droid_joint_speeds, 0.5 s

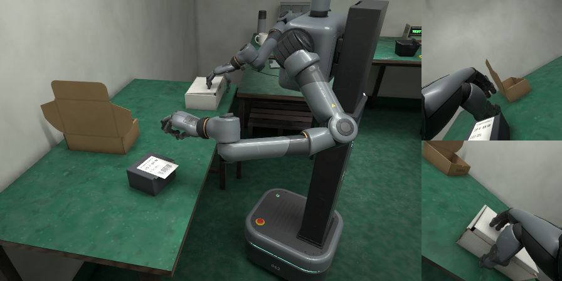R joints 67 58 -95 131 11 -62 92, 478 -1 98, 16 7 -98, 91 38 18, 76, tips 17 1 124, 28 92 125, 6 95 124, -17 93 121. L joints -48 18 46 115 -67 38 120, 317 530 163, 65 -5 -76, -74 -23 -63, 26, tips 17 -26 124, 25 -68 125, 6 -68 125, -13 -40 66. Torso joints 642. Base. Camera -258 1156 662, 48 -70 -54, -83 -55 -2

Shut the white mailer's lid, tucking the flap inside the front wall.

[-0.06, -0.04, -0.04, -0.06, -0.09, 0.03, 0.02, 0.19, 0.000, 0.000, 0.000, 0.000, 0.000, 0.000, 0.000, 0.000, 0.002, 0.000, 0.000, 0.000, -0.06, 0.04, 0.27, -0.20, 0.17, 0.35, -0.29, 0.73, 0.000, 0.000, 0.000, 0.000, 0.000, 0.000, 0.000, 0.000, 0.000, 0.000, 0.000, 0.000, 0.000, 0.000, 0.000, 0.000]
